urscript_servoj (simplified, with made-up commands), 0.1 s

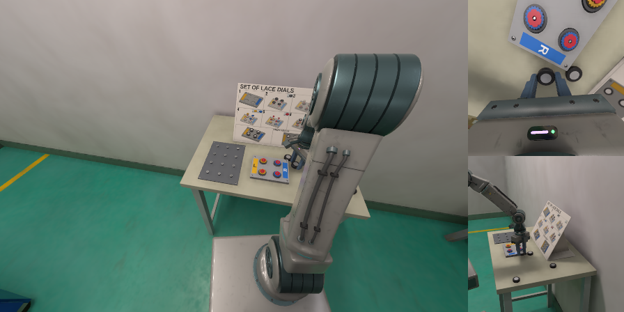R joints 3 15 -21 121 7 45 42, 437 -151 38, 0 -1 -100, 94 33 0, 36. Torso joints 422. Base. Camera 3 147 582, 67 -3 -74, -4 -100 0
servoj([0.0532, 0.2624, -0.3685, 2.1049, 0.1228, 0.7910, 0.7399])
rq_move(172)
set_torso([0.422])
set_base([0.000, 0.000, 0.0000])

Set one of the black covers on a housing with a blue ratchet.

servoj([0.0461, 0.2206, -0.3518, 2.1141, 0.0953, 0.8180, 0.6766])
rq_move(187)
set_base([0.000, 0.000, 0.0003])
